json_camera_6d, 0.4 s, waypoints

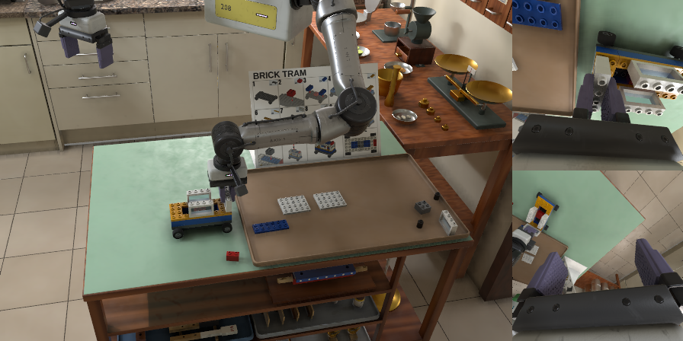R -393 -270 1181, -4 79 61, -88 -31 36, 94. L -77 63 1326, -4 79 62, -98 9 -18, 14. Base. Camera 958, 4 -79 -61
{"right": {"position": [-0.393, -0.270, 1.181], "rotation": [-0.473, 0.524, -0.708, -0.880, -0.314, 0.355], "gripper": 0.094}, "left": {"position": [-0.077, 0.063, 1.326], "rotation": [0.202, 0.612, -0.764, -0.979, 0.095, -0.183], "gripper": 0.014}, "base": [0.000, 0.000, 0.000]}

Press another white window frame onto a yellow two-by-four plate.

{"right": {"position": [-0.393, -0.270, 1.181], "rotation": [-0.473, 0.524, -0.708, -0.880, -0.314, 0.355], "gripper": 0.094}, "left": {"position": [-0.076, 0.065, 1.329], "rotation": [0.202, 0.612, -0.765, -0.979, 0.095, -0.183], "gripper": 0.000}, "base": [0.000, 0.000, 0.000]}
